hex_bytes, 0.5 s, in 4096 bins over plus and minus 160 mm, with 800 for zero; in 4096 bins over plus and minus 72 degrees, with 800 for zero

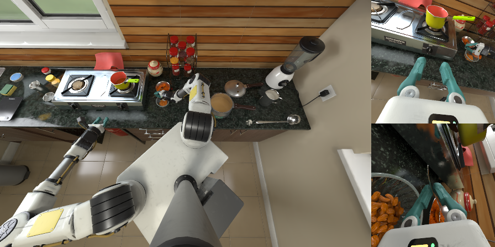R -234 849 582, -85 36 39, -24 -91 32, 2. L -492 679 287, 0 45 89, 100 0 -1, 29. Camera 913, 0 93 36, 100 0 0

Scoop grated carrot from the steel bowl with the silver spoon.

82E83A7E67FA7DE7BCFFF80080080080080080098E
